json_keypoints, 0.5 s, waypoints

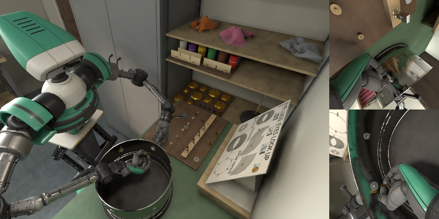R 435 -55 106, 15 99 -1, 58 -9 -81, 3, tips 18 34 107, 18 57 108, 7 45 63, -10 43 56, -22 41 51. L 458 16 104, -11 -97 23, -14 25 96, 0, tips 15 -37 124, 16 -53 126, 6 -44 66, -10 -40 59, -21 -40 53. Base. Camera 664 -486 833, -24 70 -68, 95 32 0
{"right": {"points": [417.6, -173.5, 106.7, 428.6, -53.7, 114.7, 441.9, -55.9, 96.4], "thumb": [18.1, 33.6, 106.6], "index": [18.4, 57.2, 108.0], "middle": [6.5, 45.4, 62.5], "ring": [-10.3, 43.0, 55.9], "little": [-21.9, 41.4, 50.8]}, "left": {"points": [471.1, 132.5, 76.1, 456.5, 18.9, 113.5, 459.4, 14.0, 94.3], "thumb": [14.8, -36.9, 124.2], "index": [16.3, -53.2, 125.9], "middle": [6.3, -43.7, 66.4], "ring": [-9.7, -39.9, 59.0], "little": [-21.2, -40.0, 53.3]}, "base": [0.0, 0.0, 0.000]}

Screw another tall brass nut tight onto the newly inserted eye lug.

{"right": {"points": [417.6, -173.9, 106.8, 429.4, -54.2, 113.8, 441.1, -56.1, 97.7], "thumb": [18.5, 39.8, 103.4], "index": [19.7, 51.2, 104.4], "middle": [6.6, 45.4, 62.4], "ring": [-10.4, 43.2, 55.8], "little": [-21.5, 41.4, 50.7]}, "left": {"points": [477.1, 133.3, 114.1, 456.6, 15.1, 124.2, 460.8, 14.4, 104.7], "thumb": [15.8, -44.9, 122.2], "index": [17.3, -44.2, 122.9], "middle": [6.3, -44.4, 64.4], "ring": [-9.7, -41.9, 58.0], "little": [-20.7, -40.1, 53.1]}, "base": [-0.2, 0.1, -0.001]}
